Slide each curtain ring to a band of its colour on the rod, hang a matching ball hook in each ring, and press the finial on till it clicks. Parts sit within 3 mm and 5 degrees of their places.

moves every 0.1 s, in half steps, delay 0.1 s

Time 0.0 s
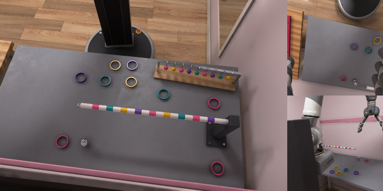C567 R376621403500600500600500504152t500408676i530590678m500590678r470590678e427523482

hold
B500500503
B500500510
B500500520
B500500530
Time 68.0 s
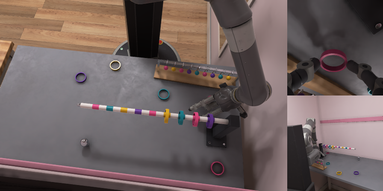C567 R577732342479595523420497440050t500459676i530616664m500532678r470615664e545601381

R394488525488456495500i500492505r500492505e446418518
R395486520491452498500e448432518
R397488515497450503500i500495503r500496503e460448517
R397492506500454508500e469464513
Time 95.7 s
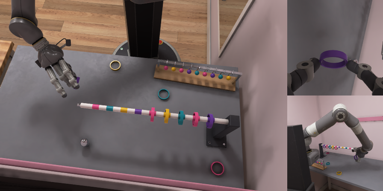C567 R421704352555565447515430430050t500459676i530606670m500532678r470605670e420587447

R501452409488496457500
R498466404487496464500
R499480412487496472500
R500492432489496482500
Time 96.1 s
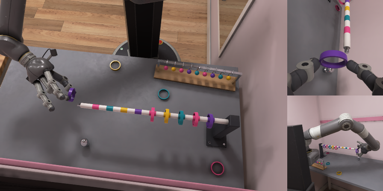C567 R421693330574540445495423437050t500459676i530606670m500532678r470605670e414607435

R498498458492498490500
R499500483
hold
hold
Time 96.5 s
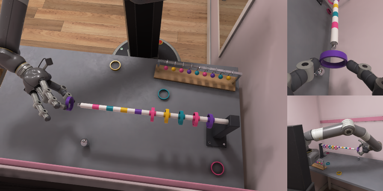C567 R421693325576535445492421439050t500459676i530606670m500532678r470605670e414613431

R525502496494500500500
R552502493490498499500
R576500491486498501500
R593500490482500502500
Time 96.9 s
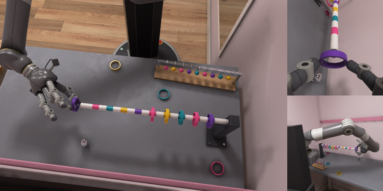C567 R431693323576531443493417445050t500459676i530606670m500532678r470605670e414612433

R606502491480500504500
R611502491479500502500
R613502489479500502500
R613502489479500502500
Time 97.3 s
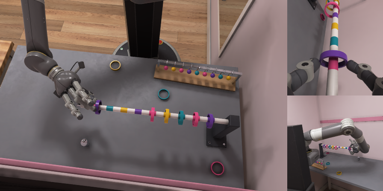C567 R452693321576524439494410457050t500459676i530606670m500532678r470605670e413612437

R613500489476500503500
R611502491479500502500e489552509
R599508493485500502500e494548497
R583512495492500500500e497542494
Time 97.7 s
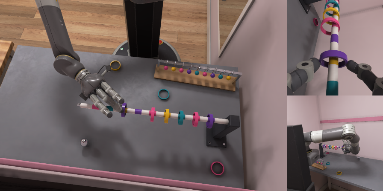C567 R479694318576515436497404473050t500459676i530606670m500532678r470605670e410623439

R557516497e500536492
R533518503e499526499
R514512502e500514497
Re501504496
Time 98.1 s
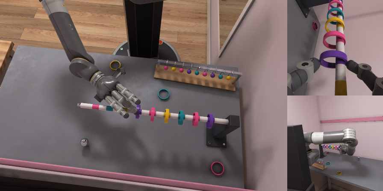C567 R488697318576514436496403474050t500459676i530606670m500532678r470605670e410629438

hold
hold
Rt500502500m500495499
Rt500501500m500498500
Rt500499500m500501500
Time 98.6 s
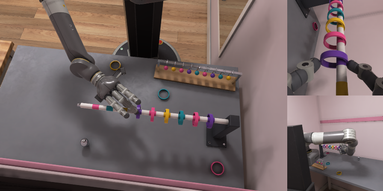C567 R488697318576514436496403474051t500459676i530606670m500533678r470605670e410629438

Rt500498500m500502500
Rt500496500m500503500
Rt500495500m500504500
Rt500494500i500509494m500509500r500509494
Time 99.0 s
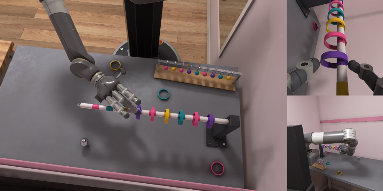C567 R488697318576514436496404474056t500457676i530606670m500536678r470605670e410629438

Rt500497500i500512492r500514491
Ri500512492r500515490
Ri500509493r500510492
R499500504i500508494r500506495
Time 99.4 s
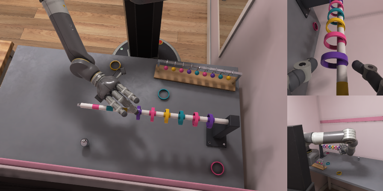C567 R488697318576514436496404474067t500454676i530618663m500544678r470620661e410629438

R496498526
R489496547503500500500
R488486549514496499500r500501499
R492476536528490499500
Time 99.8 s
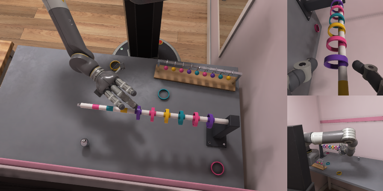C567 R486695326576517437496405470067t500454676i530624657m500544678r470624657e409623443

R495470523540484498500
R496464516547482499500
R495462512548482501500
R495462512548484501500
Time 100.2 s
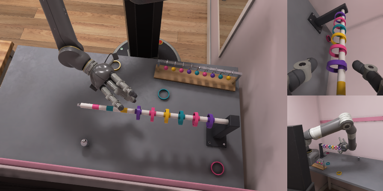C567 R485690331582532452499417444067t500454676i530624657m500544678r470624657e416602435

R494464513548486501500
R491466519548486503500
R488470525548486506500
R484476529550488508500
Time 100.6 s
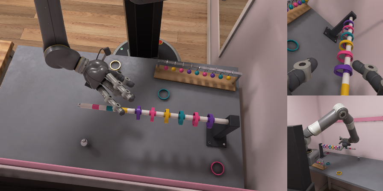C567 R483682336585548478508447416067t500454676i530624657m500544678r470625657e433580422

R480482533550490510500
R475486539549492515500
R472492545546494518500
R471496549545496522500
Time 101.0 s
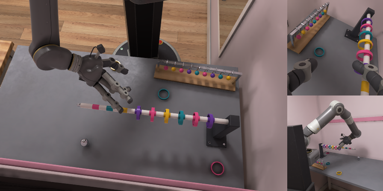C567 R478679344581559499516477404067t500454676i530624657m500544678r470625657e441575417

R473498551544498526500
R475498551541500529500
R478500551538502532500
R481500550537504537500
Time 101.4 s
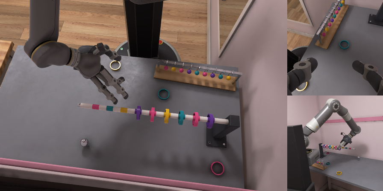C567 R471680358566572522515516402067t500454676i530624657m500544678r470625657e453567414

R485502549533504538500
R488502549532504540500
R491504549530506541500
R491506546526508543500
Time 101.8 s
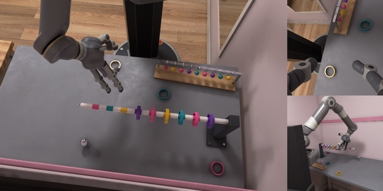C567 R468680368548580536504539408067t500454676i530624657m500544678r470625657e461562413

R493514543522508544500
R495522541521510546500
R495534538516512547500
R496546534512514546500
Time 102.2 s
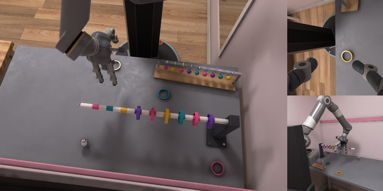C567 R466685378523585547480551416067t500454676i530624657m500544678r470625657e472557412

R499558531506514546500
R500568527501514547500e534506472
R502578521495516547500e534514463
R502584518492516547500
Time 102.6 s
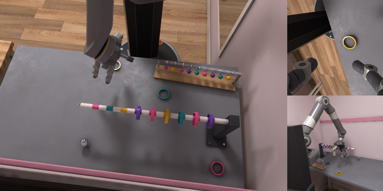C567 R465698385499587549453543423067t500454676i530624657m500544678r470625657e480557407

R503590514489516547500
R503592511486516545500
R503586511486514542500
R503578511488512537500
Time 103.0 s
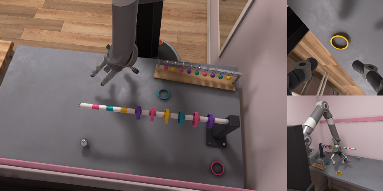C567 R464718388475586545432517428067t500454676i530624657m500544678r470625657e491565394

R505562507490508529500
R502544504493506523500
R500522503
hold
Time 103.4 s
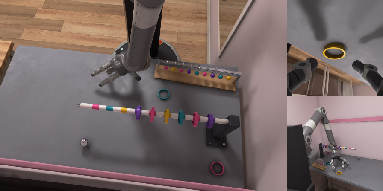C567 R465730389461582542426499433067t500454676i530624657m500544678r470625657e507578383

hold
R500500500
R500504500
R493516507
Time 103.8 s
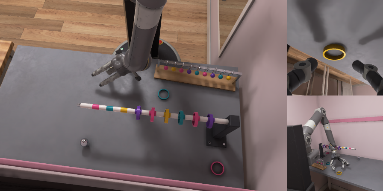C567 R465731389460582541426498433067t500454676i530624657m500544678r470625657e508579382

R485530516
R482536519
R485534516
R491520510
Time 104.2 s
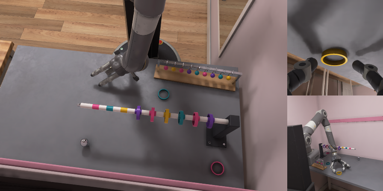C567 R462737393460582542426499433067t500454676i530624657m500544678r470625657e507584379

hold
hold
R499502501499500501500t500504501m500495500
hold
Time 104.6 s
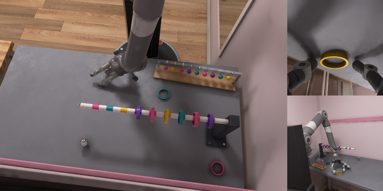C567 R461738393461582542426499433067t500454676i530624657m500544678r470625657e507586378

Rt500505500m500495499
Rt500505500m500494500
Rt500505500m500495500
Rt500505500m500495500
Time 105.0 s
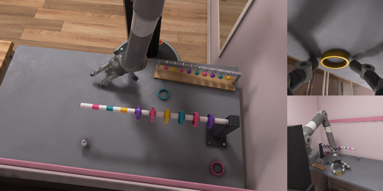C567 R461738394461582542426499433057t500456676i530624657m500537678r470625657e507586378

Rt500505500m500495500
Rt500505500m500495500
Rt500505500m500495500
Rt500501500m500499500
Rt500504499i500498501m500495498r500496503
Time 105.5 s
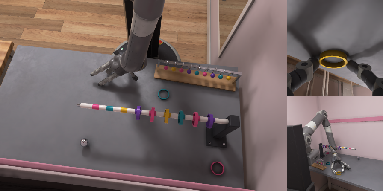C567 R461738394461582542426499433052t500457676i530624657m500532678r470625657e507586378

Rt500505499i500495504m500494498r500494505
R499498499i500493506r500493505
R497476494497498500500i500492506r500494505
R492452488491494498500t500506499i500492506r500494505e492446533
R482450473483484492500i500493505r500495504
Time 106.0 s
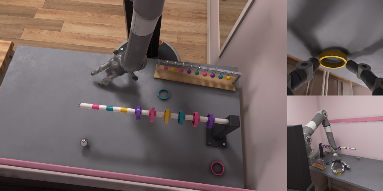C567 R461736393461582541426499432050t500458676i530617663m500531678r470617662e507584379

R471462460474476487500t500505499i500492505r500493505
R465468452469472483500r500493505
R462468449467470480500i500495503r500493504
R464468451464470480500
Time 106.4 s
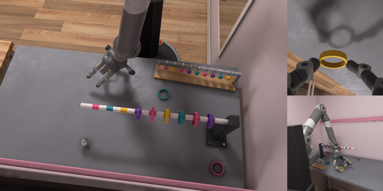C567 R455727384464591519438492422050t500458676i530608669m500532678r470610668e503570389

R465468452464470480500
R467470453464472480500
R465474455462472479500
R467476459464472478500
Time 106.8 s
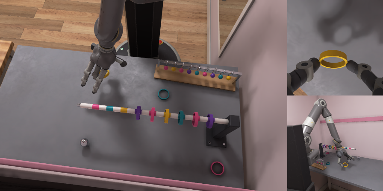C567 R448720373477596486455477414050t500458676i530606671m500532678r470605670e493561399

R470478462462474476500
R470480465462476476500
R472482466462474476500
R473484467459474476500
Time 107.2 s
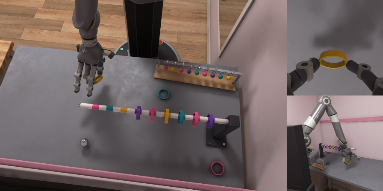C567 R441715363499591458467459415050t500458676i530606671m500532678r470605670e473560407

R473482464459474476500
R471480460461474478500
R471480457461472481500
R471478455461470483500
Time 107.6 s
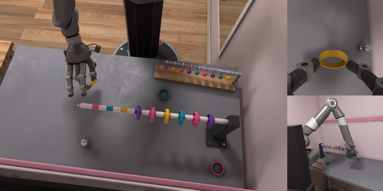C567 R436710355524573436476440423050t500458676i530606671m500532678r470605670e454568411

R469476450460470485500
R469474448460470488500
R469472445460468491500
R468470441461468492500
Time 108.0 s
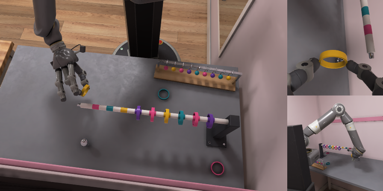C567 R430703342549546426487420442050t500458676i530606671m500532678r470605670e434586414

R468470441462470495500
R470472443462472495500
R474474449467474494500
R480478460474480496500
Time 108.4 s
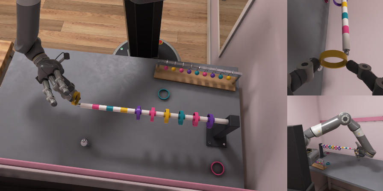C567 R423696330568523431495407464050t500458676i530606671m500532678r470605670e424605415

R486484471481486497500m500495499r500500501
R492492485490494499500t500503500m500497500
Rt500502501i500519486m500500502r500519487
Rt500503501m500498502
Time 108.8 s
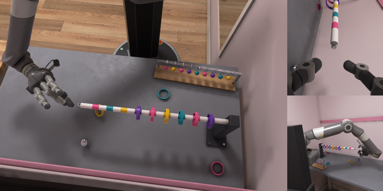C567 R421693325575515436497404474040t500462675i530606671m500526677r470606671e422612415

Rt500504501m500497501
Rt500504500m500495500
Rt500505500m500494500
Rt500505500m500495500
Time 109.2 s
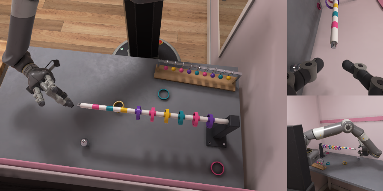C567 R421693325575514435496403474034t500466676i530624658m500523678r470624658e422612415

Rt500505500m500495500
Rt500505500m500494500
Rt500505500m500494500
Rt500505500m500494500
